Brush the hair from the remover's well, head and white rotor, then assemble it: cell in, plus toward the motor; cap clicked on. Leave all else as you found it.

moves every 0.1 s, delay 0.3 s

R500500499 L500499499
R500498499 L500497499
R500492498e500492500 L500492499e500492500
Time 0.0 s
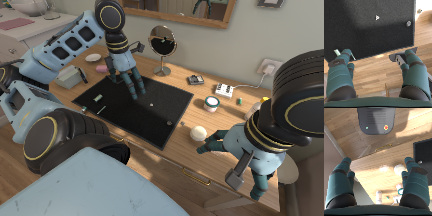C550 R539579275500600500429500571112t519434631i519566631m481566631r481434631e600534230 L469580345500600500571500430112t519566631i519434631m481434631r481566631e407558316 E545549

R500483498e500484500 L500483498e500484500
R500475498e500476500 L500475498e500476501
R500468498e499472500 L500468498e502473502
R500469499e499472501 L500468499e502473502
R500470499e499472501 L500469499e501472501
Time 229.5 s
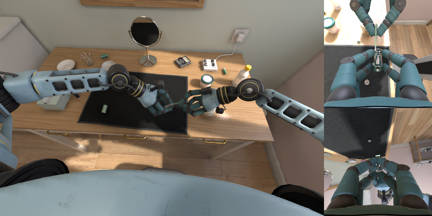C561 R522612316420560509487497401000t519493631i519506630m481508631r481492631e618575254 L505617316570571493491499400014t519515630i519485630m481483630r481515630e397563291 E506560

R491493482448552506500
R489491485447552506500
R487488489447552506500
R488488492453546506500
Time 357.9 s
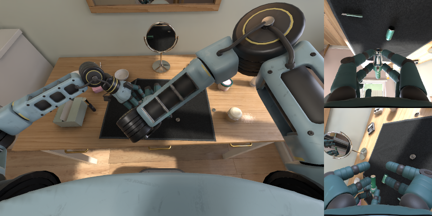C560 R502607323531559575538564433027t519478610i519522609m481522609r481478609e546535305 L477619327560580506488502599014t519515630i519485630m481483630r481516630e390576269 E500560

L465486497502500488500
L465486497502500487500
L465486497501500487500
L465485498501500487500
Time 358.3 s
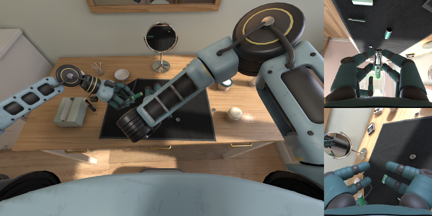C560 R502607323531559575538564433027t519478610i519522609m481522609r481478609e546535305 L465614326571570507488502599014t519515630i519485630m481483630r481516630e383570259 E500560

L465485498501500488500
L468486497501500489500
L474489497501500490500
L482492498501500493500
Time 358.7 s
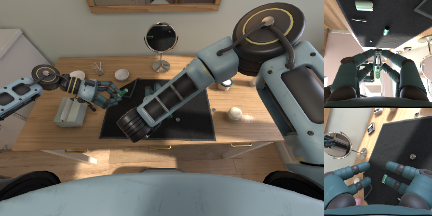C560 R502609323532559574537564433027t519478610i519522609m481522609r481478609e546538305 L451611327582557507490502599014t519515630i519485630m481483630r481516630e377565253 E500560

hold
hold
hold
hold
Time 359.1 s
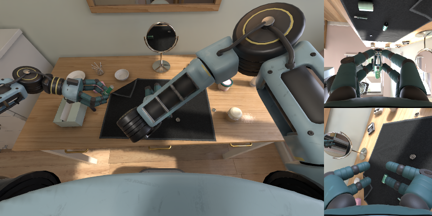C560 R502609323532559574537564433027t519478610i519522609m481522609r481478609e546538305 L443607326587548508490502599014t519515630i519485630m481483630r481516630e376562250 E500560

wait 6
Rt500499502i500502502m500501502r500499502
Rt500490511i500510511m500510511r500491511
Rt500476519i500526520m500525520r500475520
Rt500463518i500533519m500533519r500467519
Rt500470510i500530512m500530512r500470512
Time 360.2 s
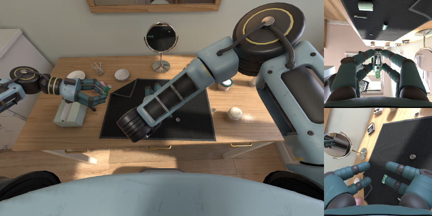C560 R502609323532559574537564433028t519478610i519522609m481522609r481477610e546538305 L442607326587548508490502599014t519515630i519485630m481483630r481516630e376562250 E500560

Ri500523504m500523504r500477504
Rt500492500r500487500
Ri500506499
hold
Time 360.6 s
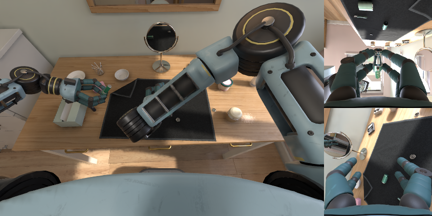C560 R502609323532559574537564433095t519442631i519553631m481553631r481447631e546538305 L442607326587548508490502599014t519515630i519485630m481483630r481516630e376562250 E500560

Rt500501500i500498500m500498500r500502500
R500501501498501502500t500512500i500488500m500488500r500512500
R499504503495501503500i500488500
R497507505493502505500t500510499i500489499m500490499r500511499
R497508506492502505500t500510499i500490499m500490499r500510499
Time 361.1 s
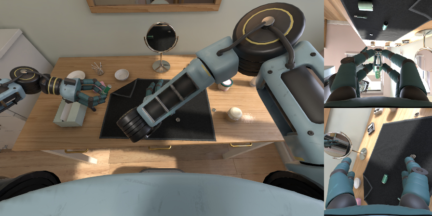C560 R502609323532559574537564433112t519434631i519565631m481566631r481435631e546538305 L442607326587548508490502599014t519515630i519485630m481483630r481516630e376562250 E500560

R496509506490502506500t500511500i500489500m500489500r500511500
R495511507488503507500t500512500i500488500m500489500r500512500
R494513509486504508500t500512500i500488500m500488500r500512500
R493515511485504509500t500512500i500488500m500489500r500512500
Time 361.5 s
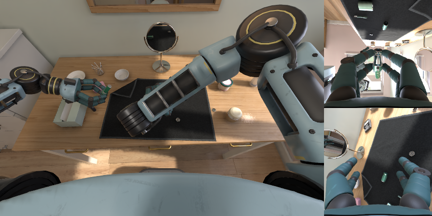C560 R501612325531566568532560427083t519451631i519550631m481550631r481450631e549539305 L442607326587548508490502599014t519515630i519485630m481483630r481516630e376562250 E500560

R493517512484504510500t500512500i500488500m500489500r500512500
R493517512483504511500t500510500i500488500m500488500r500512500
R493517512483504511500t500505500i500495500m500490500r500505500
R493517512483504511500t500503500i500495500m500495500r500505500
